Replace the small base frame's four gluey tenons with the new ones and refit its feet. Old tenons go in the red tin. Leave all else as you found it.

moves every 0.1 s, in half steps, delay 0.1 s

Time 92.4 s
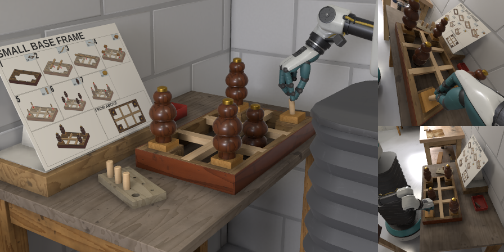C520 R573612621500600500401500488000t516541623i524553627m506551622r490541560l478540555e653570569

Rt500468500i499532499m500532501r500500502l501499503
Rm500521500r500500502l500500502
R499498499r500500502l500500501
Rr500500502
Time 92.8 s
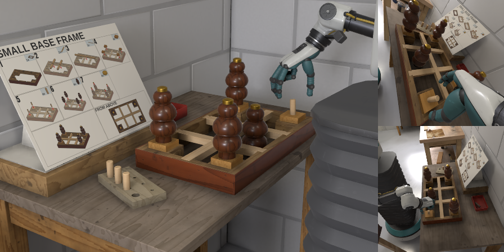C520 R573611620500600500401500488078t515500625i524593626m506593626r490541564l479539559e654569570

hold
Rr500499501
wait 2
Rt500505500i500495500m500495500
hold
Rt500505500i500495500m500495500
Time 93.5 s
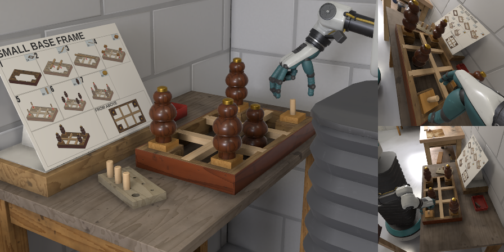C520 R573610620500600500401500488078t515500624i524593625m506593626r490540566l479539559e654569570

Rt499505500i500495500m500495500
Rt499505500i500495500m500495500
Rt500505500i500495500m500495500
Rt500504500i500495500m500495500
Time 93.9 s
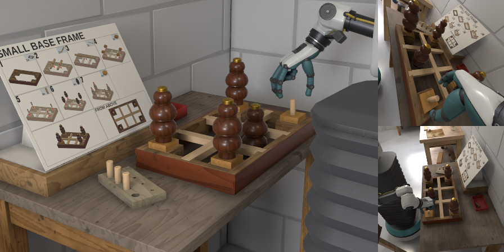C520 R573610620500600500401500488066t515506624i524586625m506587626r490540566l479539559e654569570

Rt500504500i500495500m500495500
Rt500504500i500495500m500495500
Rt500504500i500495500m500495500
Rt500504500i500495500m500495500
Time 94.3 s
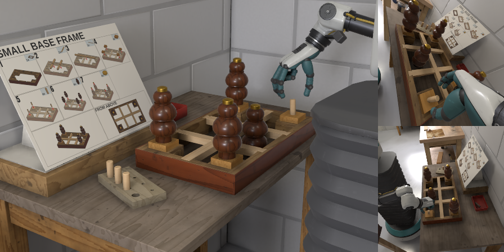C520 R573611620500600500401500488055t515511624i524580625m506581626r490540566l479539559e654569570

Rt500504500i500495500m500494500
Rt500504500i500495500m500494500
Rt500504500i500495500m500494500
Rt500504500i500495500m500494500
